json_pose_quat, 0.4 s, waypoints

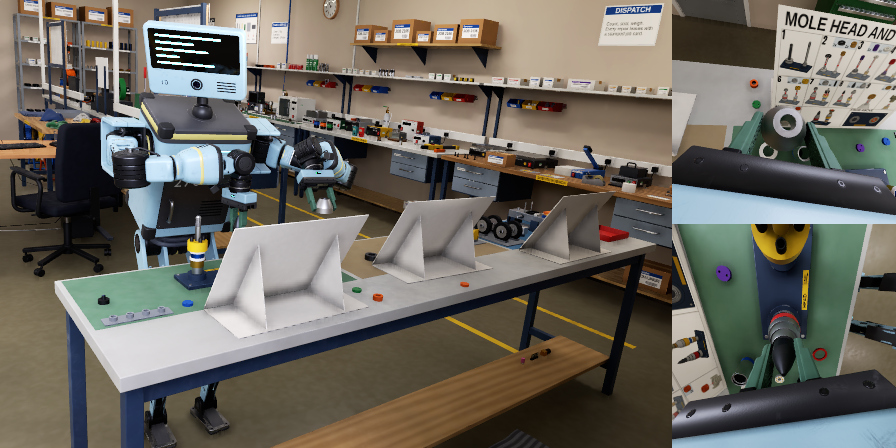R 428 -16 973, 0 0 -100, -97 -22 0, 28. L 570 199 1063, 67 -11 -74, -15 -99 0, 57. Base. Camera 1902 -775 1438, -77 59 -25, 59 80 9
{"right": {"position": [0.428, -0.016, 0.973], "rotation": [0.002, -0.782, 0.623, -0.001], "gripper": 0.028}, "left": {"position": [0.570, 0.199, 1.063], "rotation": [0.029, 0.929, -0.071, 0.361], "gripper": 0.057}, "base": [0.000, 0.000, 0.000]}

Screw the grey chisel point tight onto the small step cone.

{"right": {"position": [0.428, -0.018, 0.973], "rotation": [0.002, -0.750, 0.662, -0.001], "gripper": 0.000}, "left": {"gripper": 0.047}}
